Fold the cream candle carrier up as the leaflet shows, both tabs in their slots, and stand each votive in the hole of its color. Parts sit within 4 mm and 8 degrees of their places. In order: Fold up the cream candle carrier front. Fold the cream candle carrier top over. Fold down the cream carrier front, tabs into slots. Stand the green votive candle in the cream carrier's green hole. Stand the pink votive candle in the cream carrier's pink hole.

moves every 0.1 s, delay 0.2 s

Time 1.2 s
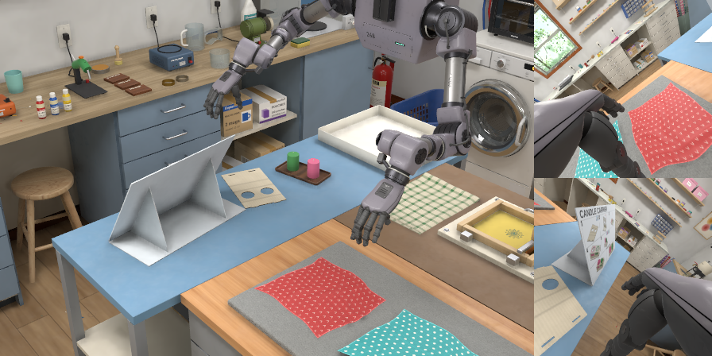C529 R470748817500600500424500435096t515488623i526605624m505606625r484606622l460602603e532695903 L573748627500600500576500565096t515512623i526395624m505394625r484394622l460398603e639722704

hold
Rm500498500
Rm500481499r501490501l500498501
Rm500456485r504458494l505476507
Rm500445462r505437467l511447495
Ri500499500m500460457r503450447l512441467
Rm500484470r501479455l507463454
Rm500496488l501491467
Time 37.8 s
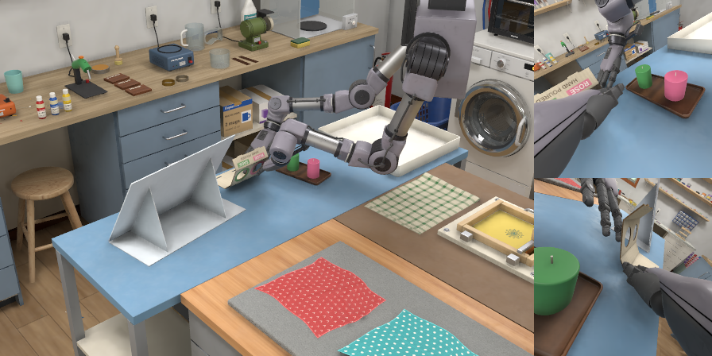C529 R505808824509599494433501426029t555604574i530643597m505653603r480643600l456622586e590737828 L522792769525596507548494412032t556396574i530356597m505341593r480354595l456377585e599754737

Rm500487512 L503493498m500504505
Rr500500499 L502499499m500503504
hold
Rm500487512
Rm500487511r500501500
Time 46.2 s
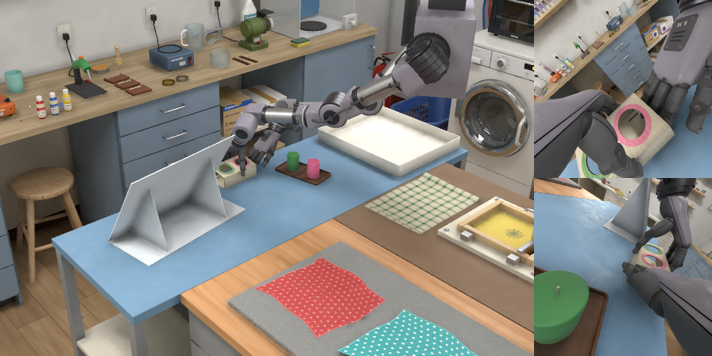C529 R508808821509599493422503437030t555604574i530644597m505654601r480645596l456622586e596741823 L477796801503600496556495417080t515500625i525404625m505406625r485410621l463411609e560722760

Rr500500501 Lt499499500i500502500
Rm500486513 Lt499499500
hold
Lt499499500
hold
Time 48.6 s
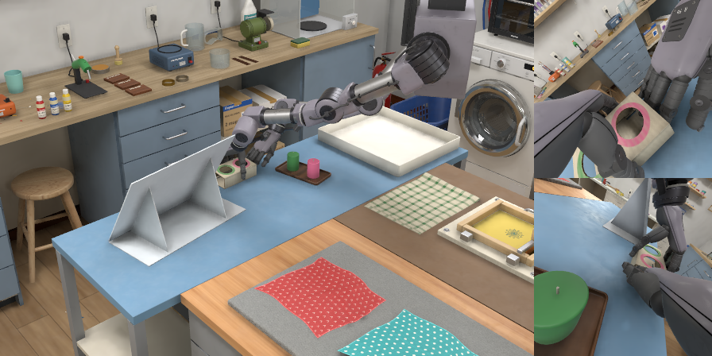C529 R507808820509599493423502437030t555604574i530645596m505653603r480644599l456622586e596741823 L477800801503600496556495417085t515504624i525403625m505405625r485410621l463410609e558719760

Rr500501498
Ri500501498m500487512r500501498
Rr500501498
R506508498502499496500i500503497r500501498
R506510498500499497500i500503497r500501497 L502502499500498500500
R506512498499499498500r500501496 L503502500500495500500
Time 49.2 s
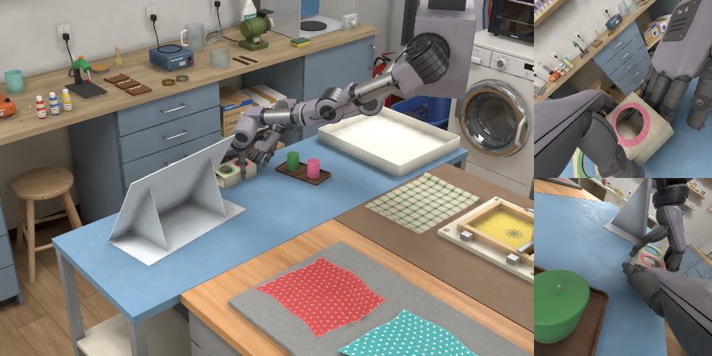C529 R508808821508599493423502437029t555604574i530643597m505653602r480644599l456622586e597742823 L477800801503600496556495417085t515504624i525403625m505405625r485410621l463410609e558719760

R506513498498498499500i500502498r500502495 L504502502500492500500
R506513498499498499500i500502498r500503494 L505501503500490500500
Rr500500499 L505501504500488500500
R506509498502499496500m500487512r500498504 L505501504500488500500
Ri500500499r500498504 L505502504500489500500
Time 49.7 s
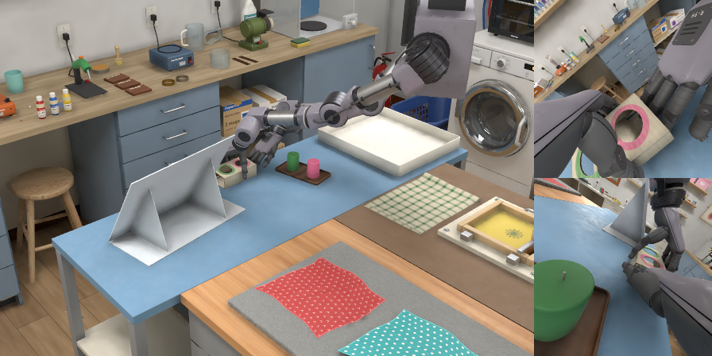C529 R507810820503599487423494437031t555604574i531646594m505653602r480647593l456622586e598743825 L478800802503600496565495424084t514504624i525404625m505405625r485408621l463409608e563724761

Ri500499501m500488512r500498503 L504502504500492500500t503496501
Ri500498501r500500501
Ri500499501 Lr500502500
Ri500500499m500489510
Ri500501498
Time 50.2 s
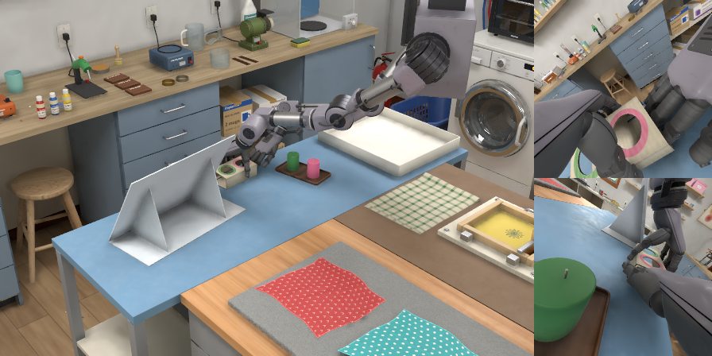C529 R507810820502599487423493437029t555604574i530643598m505652604r480645597l456622586e599743825 L478800803503600496574495433086t512506623i525405625m505405625r485408621l462407608e566726763

Ri500501497m500490510
Ri500501497m500490509r500500499
Ri500501496m500491509 L504502502501498498500
Ri500502495r500499500 L503502501502498497500
Ri500502495 L503503501504499496500
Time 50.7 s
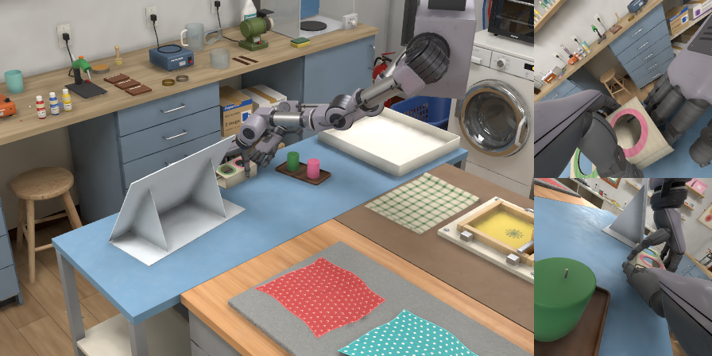C529 R507810820502599487423493437029t555604574i530643598m505652603r480645597l456622586e599743825 L478800803504600497574495433086t513506623i525405625m505405625r485407621l462407608e566726762

Ri500503494r500499501 L503503500505499495500
Ri501505493 L503503500505499495500
Ri500503497 L503503500504499495500
Rr500499502 L503503500503498496500
L503503500502498498500
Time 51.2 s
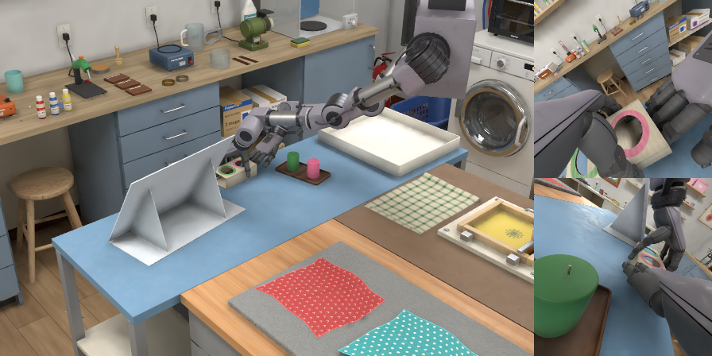C529 R508810820502599487423493437030t555604574i530643595m505655600r480646596l456622586e599743825 L478800803511599504574494433086t514507623i525405625m505405625r485407621l462407607e562723761

Ri500502498m500488512
Ri500501499r500498503
Rm500487513
Ri500501499r500497503
Ri500503497r501496504
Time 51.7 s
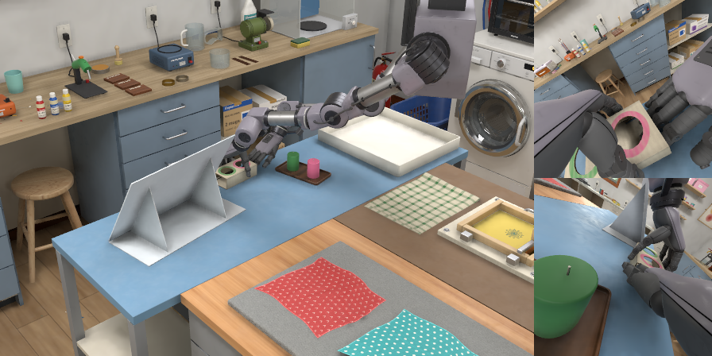C529 R508810820502599487423493437030t555604574i530643596m505654601r480646597l456622586e599743825 L479800803512599505574494433086t514507623i525405625m505405625r485407621l462407607e561723760

Ri500503497 Lt501496501i500503500m500503500r500502501l500501501
Ri500502498r500498502 L503505500i500505500m500505500
Ri500501499 L503506499i500505500m500505500r500502501
Ri500501500 L503506499t502488502i500502500m500501500l500498499
Ri500500501 L504506499t502478502i500506501m500502500l501505502
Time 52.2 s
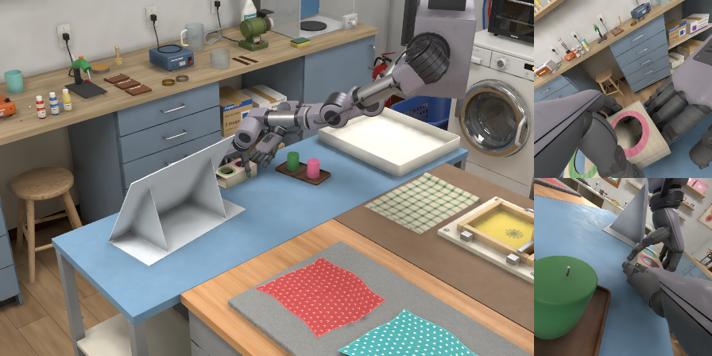C529 R507810820502599487423493437030t555604574i530644596m505653602r480645597l456622586e599743825 L479800803512599505574494433084t514507623i525408625m505407625r485407622l462407608e561723760

L504507498t502469502i499510501m500505500r500503500
Lt502472501i499511501m500506500l501507503
Ri500497503 L505508498t501473501r500504500l500502501
Lt501473501i500508500r500504500
Ri500498501m500490510r500499501 Lm500502500
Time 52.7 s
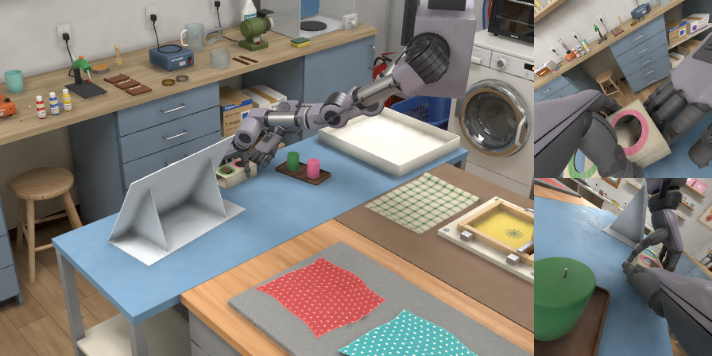C529 R507810820502599487423493437030t555604574i530644596m505652603r480644598l456622586e598743825 L479800803512599505574495433077t514503624i524412626m505410625r485409622l462406607e562723760

L504507499
Li500506500r500503500
Ri500499501m500490510r500499501 L504507499501499499500
Lt500474501i500506500l501504502
Li500506500
Ri500499501 Li500506500
Rm500490510 L505507498i500505500m500502500
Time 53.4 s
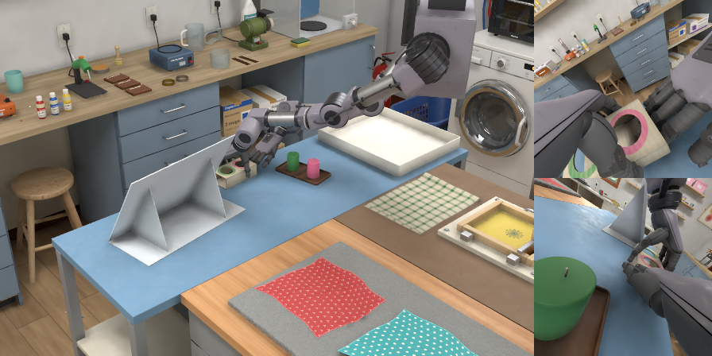C529 R507810820502599487423493437029t555604574i530642597m505653602r480645597l456622586e599743825 L479801803512599505574494433075t514502624i524413626m505411625r485411622l462405607e561723760

Lt501475501l501504502
Ri500499501m500490509 L504506498
L504506498t501476501i500506501
Ll502506502
Rm500490510
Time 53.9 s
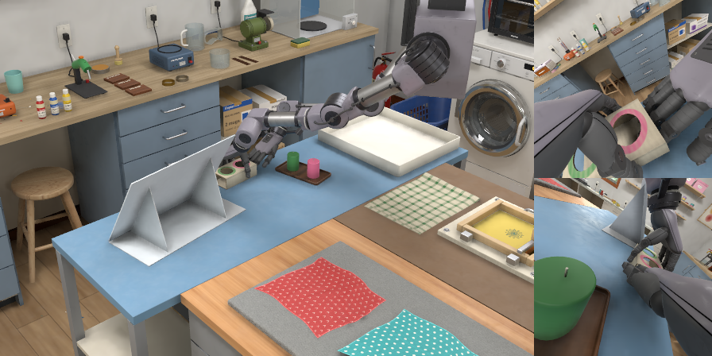C529 R507810820502599487423493437029t555604574i530642598m505653602r480644597l456622586e598743825 L479801803513599505574494433075t514501624i524412626m505411625r485411622l461403606e562724760

Ri500500501m500489510r500499502 Lt500476501i500507500l502507503
Li500506500l502506503
Ri500500501 L504507498i500506500l502507503
Ri500501500m500489511r501500500 L504508498i500506500l502506502
L504509498t499476501i500506500l502506502
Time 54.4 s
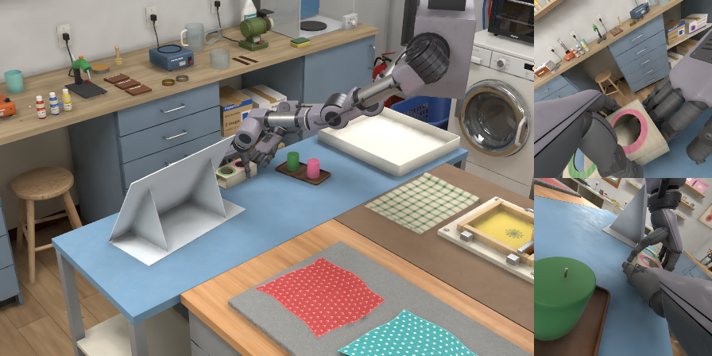C529 R507810820502599487423493437029t555604574i530643598m505652602r480645598l456622586e598743825 L479801803512599505574494433075t514501624i524412626m505411625r485411622l462405607e562724760

Ri500501499 Li500506500l502506503
Ri499500500m500490511 Li500506500l503506503
Ri500501499 Li500506500l502506502
Rm500491510 Li500506500l502505502
Rm500491509 Li500505500l503507503
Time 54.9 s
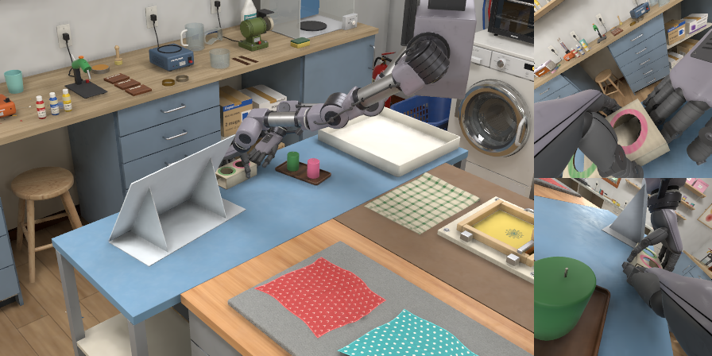C529 R507810820502599487423493437030t555604574i530644597m505653602r480645597l456622586e599743825 L479801803512599505574494433075t514502624i524413626m505411625r485411622l462405607e562723760

Rm500490510 Li501505500l503507503
R505506498 Li501506500l503506502
R503502499m500491509 Lt498475501i501506500l503506502
R502499501 Li501505500l503507503
R504497503r500499501 Li501505500l503505502
R508495508i500500499 Li501505500l503505502
R513493514 Li501506500l503506503
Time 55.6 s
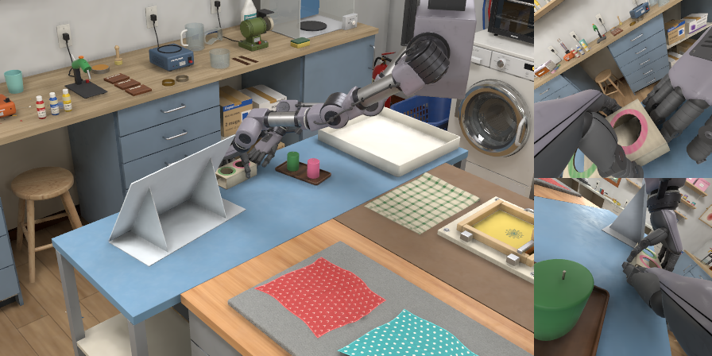C529 R507809821504599488423495436029t555604574i530644596m505652604r480645598l456622586e598743825 L479801803512599505574494433075t514502624i524412626m505411626r485411622l462405607e562723760

R517489518i500501498m500495505r500500499 Li501506500l503507503
R520483521i500501498m500499501 Li501506500l503506503
R517482517m500505495 Li501506500r500503500l503505502
R510489510m500507493r500501500 Lt498476501i501506501r500503500l503507503
R504497502m500507493 Li501506501r499503500l504508503
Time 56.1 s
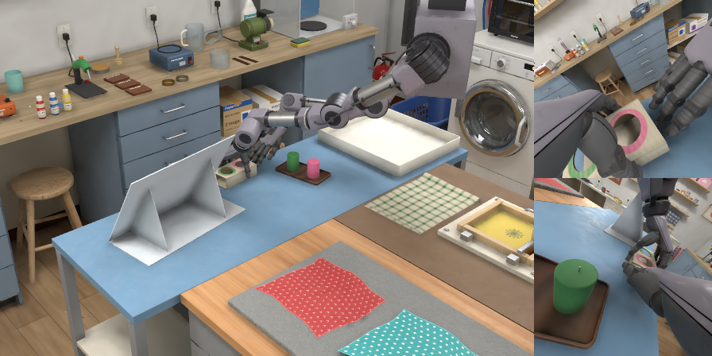C529 R514802829506599489423498436025t555604574i530642599m505645610r480644598l456622586e605747828 L479801803512599505574494433075t514502624i524412626m505411625r485411622l462405607e562723760

Li501506500r499503500l504507503
Li501506500r499503500l503506502
Li501506500r499503500l503506502
Rm500500499 Li501506500r499503500l504507503
R502501499 Li501505500r499502500l504506503
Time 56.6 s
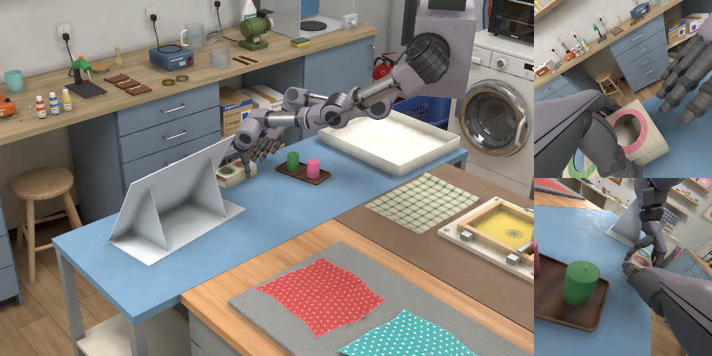C529 R516800830506599489423498436029t555604574i530641600m505654602r480645598l456622586e605747828 L479801803512599505574494433075t514502624i524412626m505411625r485411622l462405606e562723760

Li501505500r499502500l504506503
Li501506500r499502500l504507503
R501501500 Li501506500r499503500l504507503
Rm500500501 Li501506500r499503500l504507503
Lt498481501i501505500r499502500l503505502
L503506500t499493501i500502500m500501500r500501500l501502501
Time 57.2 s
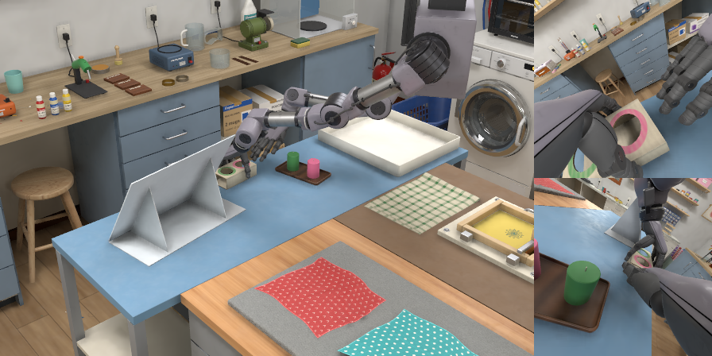C529 R516801830506599489423498436029t555604574i530641600m505654601r480645598l456622586e606747828 L479801803512599505574494433075t514502624i524412626m505411625r485411621l462405607e562723760

L502503501t500501500i500499500m500499500r500499500l500501500
Rm500500499 L502501501l500499500
L502500500i500499500m500498500r500499500
Rm500500499 L501500500t499499500i500499500m500498500r500498500l500499499
L500498500t499501500i500497500m500497500r500497500l499497499
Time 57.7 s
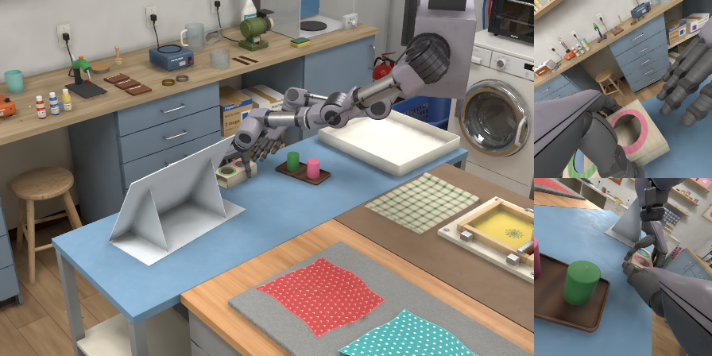C529 R516801830507599489423498436029t555604574i530641600m505653602r480645598l456622586e605747828 L479801803513599505574494433079t514505624i524411626m505410625r485410622l462404607e562723760

L500491500t499505500i501492500m500492500r499492500l499494497
L500483500t500508499i501489500m500489500r499490500l498493496
L500472500t501506499i501491500m500488500r499488500
L500466500i501493499
L500474500
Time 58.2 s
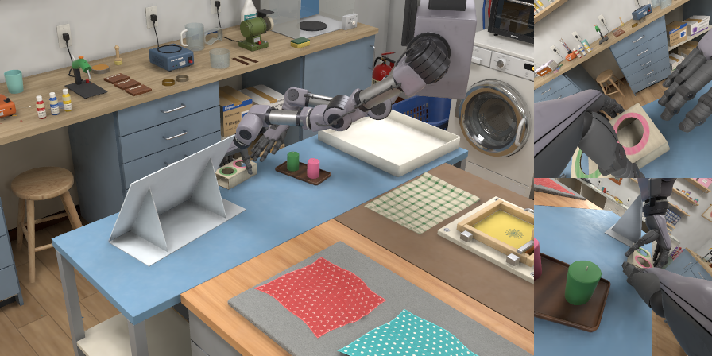C529 R516801830507599489423498436029t555604574i530641600m505653601r480645598l456622586e605747828 L479794803513599506575494434096t514512623i526398626m505398626r484398622l461401605e565727760

L500490500i500497499
Lr500499500
hold
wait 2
L499500500
L498500501
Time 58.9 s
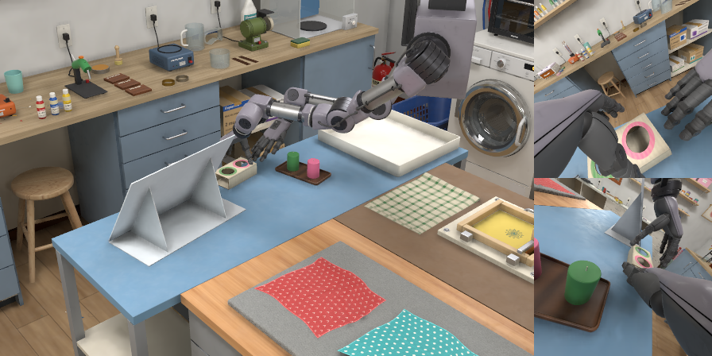C529 R516801830507599489423498436029t555604574i530641600m505653601r480645598l456622586e605747828 L479787803513599506575494434096t514513623i526395624m505394626r484393622l461401605e566728761

hold
hold
hold
B499497498
L500500500 B497487491
B494473481
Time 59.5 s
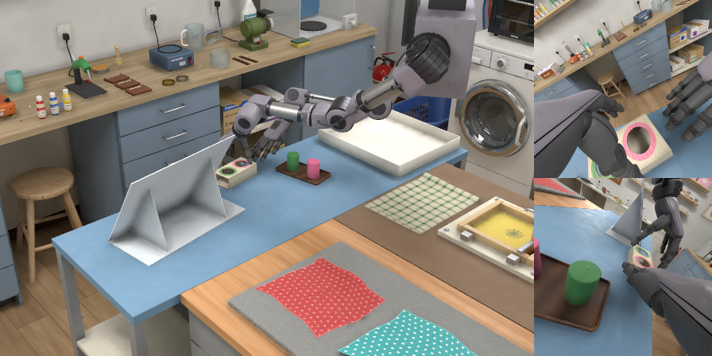C529 R516801830507599489423498436029t555604574i530641600m505653601r480645598l456622586e606747829 L479787803513599506575494434096t514513623i526395624m505394626r484393622l461401605e566727762

B491459472
B488449464
B487443460
B486441458
B486445461
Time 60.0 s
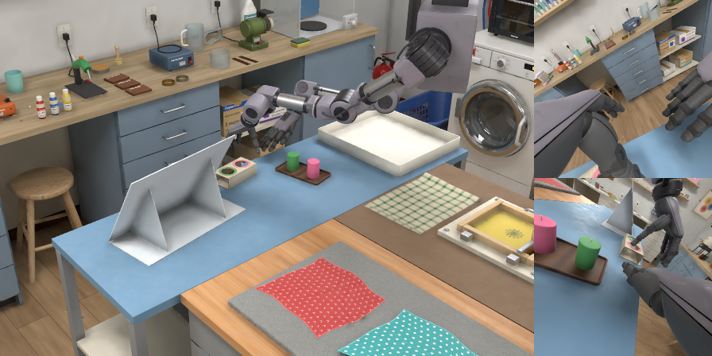C529 R530801858505599489418498443029t555604574i530641600m505653601r480645598l456622586e621747852 L490787834513599505568494427096t514513623i526395624m505394626r484393622l461401605e575727789

B489454468
B492466476
B495479485
hold
hold
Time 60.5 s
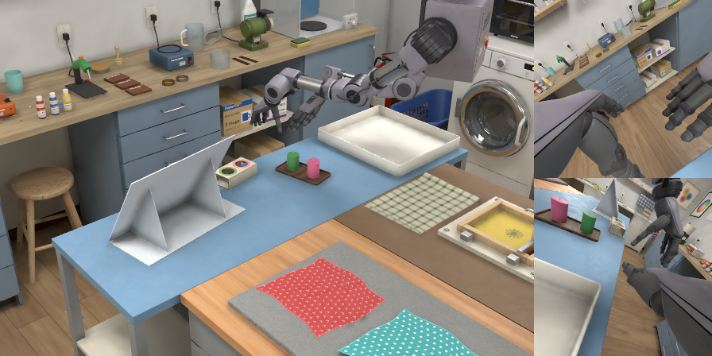C529 R553801894504599488412498453029t555604574i530641600m505653601r480645598l456622586e641747874 L511787875514599503559494419096t515513623i526395624m505394626r484393622l461400604e587727816

hold
hold
hold
hold
hold
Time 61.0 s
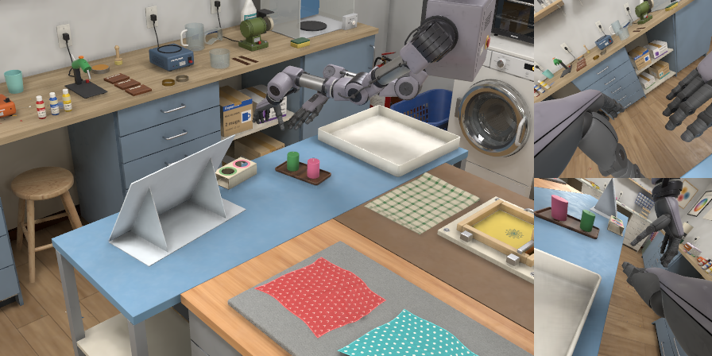C529 R554801894504599488411498454029t555604574i530641600m505653601r480645598l456622586e640747873 L511787876514599503559494419096t515513623i526395624m505394626r484393622l461400604e587727816

L493490494501498502500
L486480486502495505500
L481471474503492507500
L484468465504491508500
L490471455503490508500
L500479450501490506500
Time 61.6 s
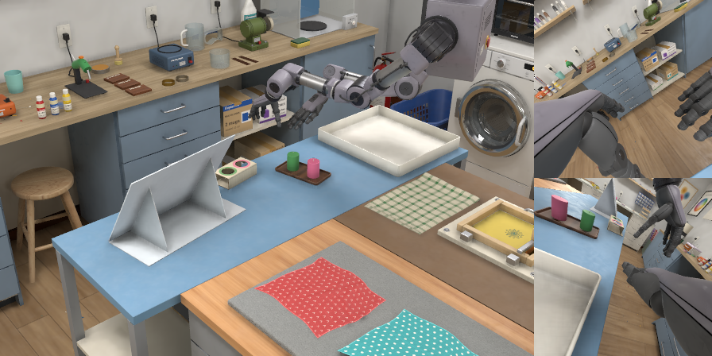C529 R554801895504599488411498454029t555604574i530641600m505653601r480645598l456622586e641747874 L505778869506600507565502424096t515513623i526395624m505394626r484393622l461400604e591733811

L509488447500490504500
L517496448499490502500
L523502450498491500500
L528507452497493499500
L532510454496493498500
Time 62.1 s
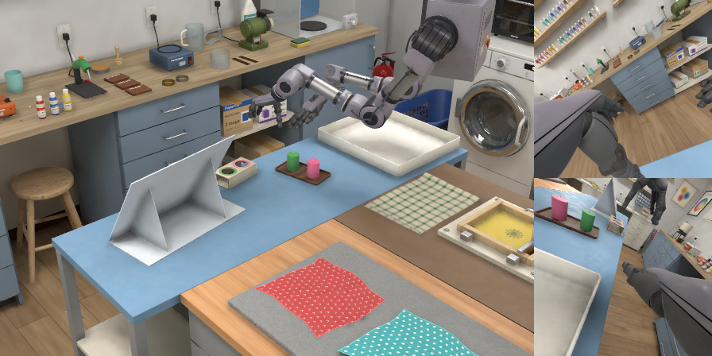C529 R554801894504599488411498454029t555604574i530641600m505653601r480645598l456622586e641747874 L508770842495599509577509437096t515513623i526395624m505394626r484393622l461400604e604746798

L533512457496494497500
L530511464496495497500
L526510470496496497500
L521509478497497497500
L516507485
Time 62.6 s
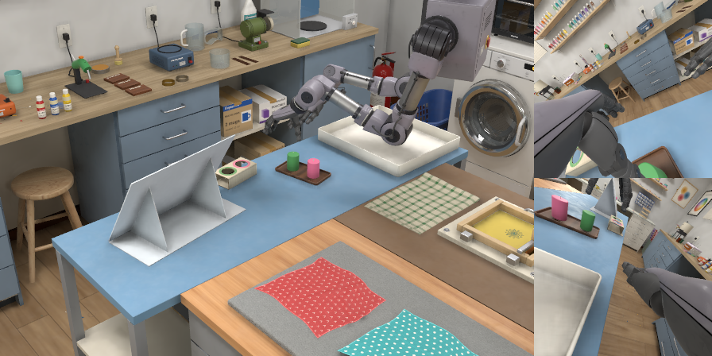C529 R554801894504599488411498454029t555604574i530642599m505653601r480645598l456622586e641747874 L524774820497600503584504446096t515513623i526395624m505394626r484393622l461399604e620754786

L508503492499499499500
hold
hold
hold
hold
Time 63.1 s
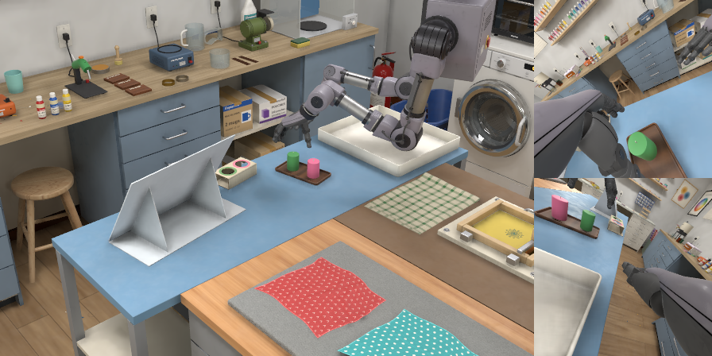C529 R554801895504599488411498454029t555604574i530642599m505653601r480645598l456622586e641747874 L530777815499600500585501448096t515513623i526395624m505394626r484393622l461399604e623755783

L500503500t500493502i500501501m500501500r500502500l500502501
L499506500t500489502i500505501m500505500r500505500l501505502
L499509500t500487502i499508501m500508500r501508500l501507503
L499511500500501499500t500488500i499508500m500510500r501510500l501507503
L499512500t500490500i500505499m500510500r501510500l501506502
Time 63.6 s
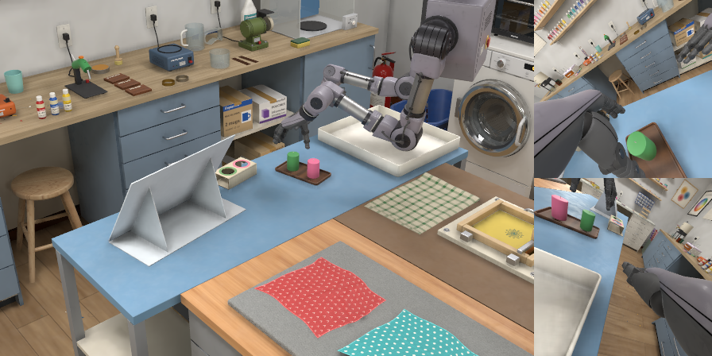C529 R554801894504599488411498454029t555604574i530642599m505653601r480645598l456622586e641747874 L529779815500600500585500448086t515502625i525403627m505399626r484399622l462407607e624755783

L499512499t500491500i500503498m500511500r501511500l501506501
L500511499t500491500i500504499m500511500r501510500l502508500
L500512500t500490500i499507500m500511500r501511500l502509500
L500511501t500490500i499510500m500511500r501511500l502510500
L500511500t500491500i499511500m500511500r501511500l502510500
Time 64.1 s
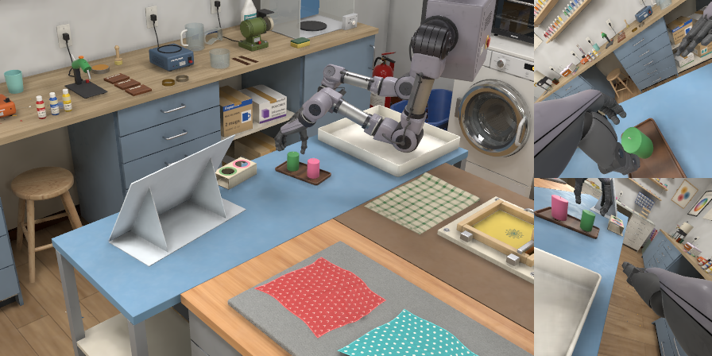C529 R554801894504599488411498454029t555604574i530642599m505653601r480645598l456622586e641747873 L529785815501600500585499447058t515487625i524412626m505416626r486416622l465419609e624756781

L500510500t500492500i499510500m500511500r501510500l501504500
L500509500t500498500i499510500m500505500r500505500l501504500
L500507500t500502500i499506500m500500499r500504500
L500505500i499506499m500500499
L501503500t501493498i500502499m500503499r500505500l501504500
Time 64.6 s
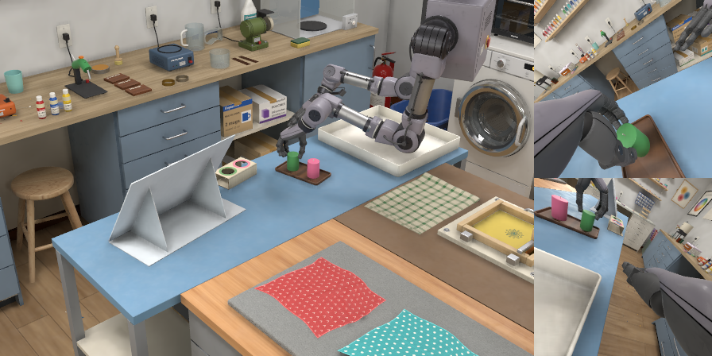C529 R554801894504599488411498454029t555604574i530642599m505653601r480645598l456622586e641747874 L529790815501600500585500447040t515481625i523426626m505427626r487429622l467429609e625756780

Lt501486497i500504499m500505499
Lt501488498i500502500m500503500
Ri500501498 Li500505499m500504499
Lt501489498m500505499
Ri500502497
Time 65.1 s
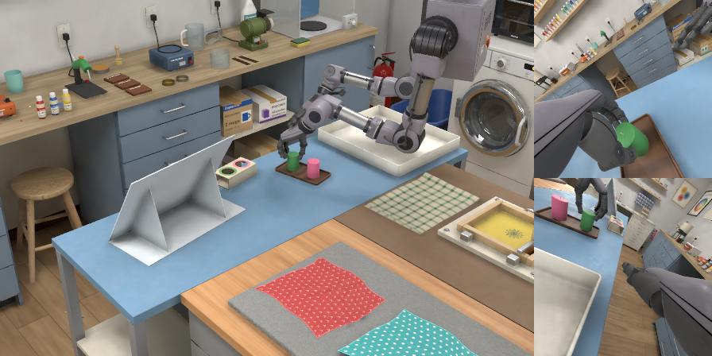C529 R554801894504599488411498454029t555604574i530641600m505653601r480645598l456622586e641747874 L529790815501600500585500447037t515479624i523427625m505427625r488434622l468433610e625756780

Ri500503497 L500499500
L500494500
Ri500503497 L499486500
Ri500502497 L497474499
L492467498
L479464493
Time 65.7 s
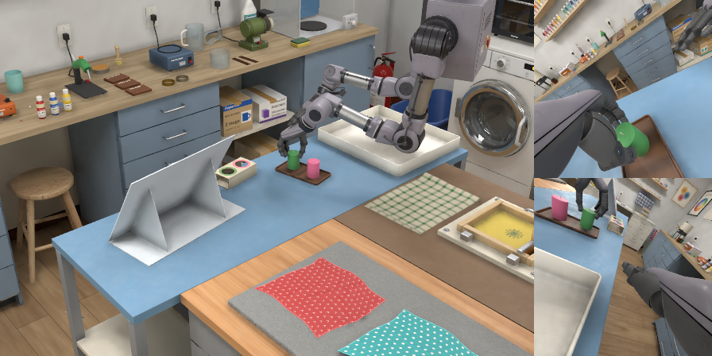C529 R554801894504599488411498454030t555604574i530644597m505653601r480645598l456622586e641747874 L529787815501600500585500447037t515479624i523426625m505427625r488434622l468433610e624756781

Ri500501498 L466469487t501488498i499507499m500506499
Ri500501498 L455477482t501486497
Ri500502497 L451488481t501485497i499508499m500507498
Ri500502497 L449495480500499501500
L449498480
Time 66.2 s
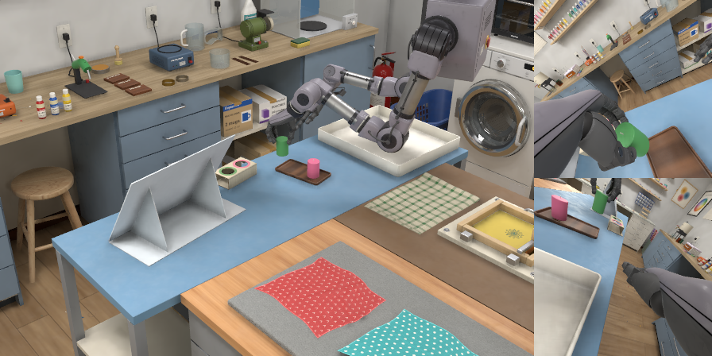C529 R554801894504599488411498454029t555604574i530641600m505653601r480645598l456622586e641747873 L514772809501600500585499447037t515479624i523427625m505427626r488434622l468433610e603752773

L450501480
L449503480
L450505480
L453507482499500501500
L460509485
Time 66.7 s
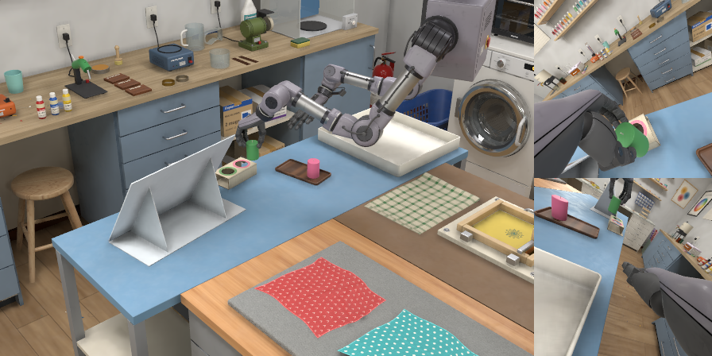C529 R554801894504599488411498454028t555604574i530641600m505653601r480645598l456622586e641747873 L487772798501600500585500448037t514479624i523427625m505427626r488434622l468433609e581740767

L468510488
L479511492
L488510496
L496506499
hold
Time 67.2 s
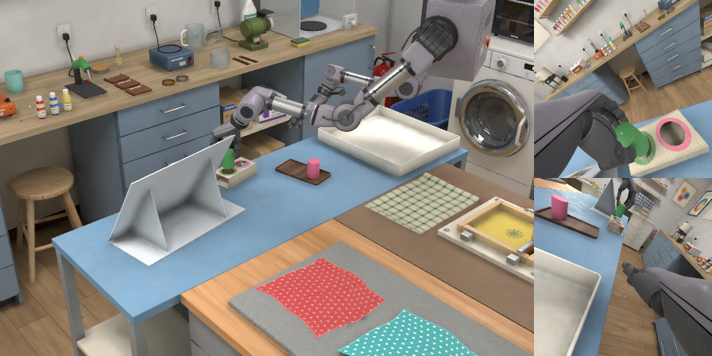C529 R554801894504599488411498454028t555604574i530641600m505653601r480645598l456622586e641747873 L470777791500600500585499448037t514479624i523427625m505427626r488434622l468433609e569730769

hold
hold
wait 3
L500501500
L501502501
L502503501
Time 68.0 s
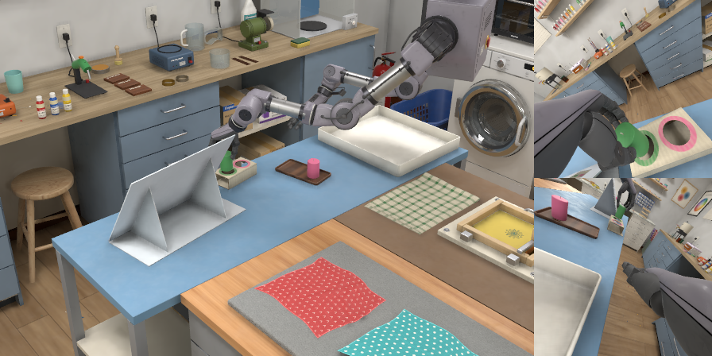C529 R554801894504599488411498454028t555604574i530641600m505653601r480645598l456622586e641747874 L470778791500600499585500448037t514479624i523427625m505427626r488434622l468433610e570730769

L503503501
L502503500
L501504500
L500504500
L500505500
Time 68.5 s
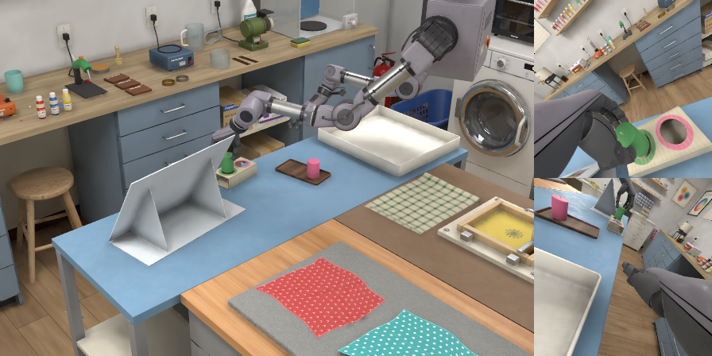C529 R554801894504599488411498454028t555604574i530641600m505653601r480645598l456622586e641747874 L471779791500600499585500448037t514479624i523427625m505427626r488434622l468433610e571731769

L499505500
L499505500
L500505500
L500506500
L500506500
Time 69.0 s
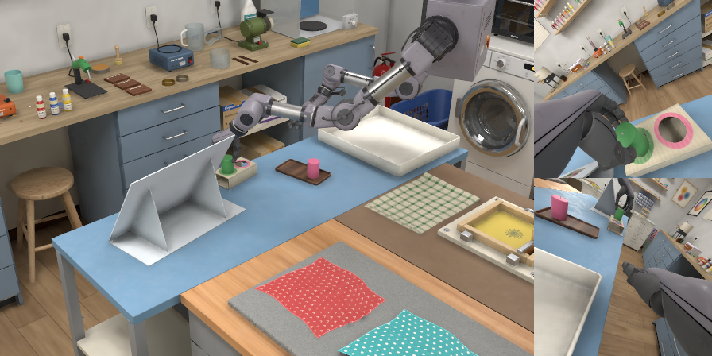C529 R554801894504599488411498454028t555604574i530641600m505653601r480645598l456622586e641747874 L470782791500600499585500448037t514479624i523427625m505427626r488434622l468433610e570731770

L500504500
L500505500
L500506500
L500505501t502486498m500508497
L500505500
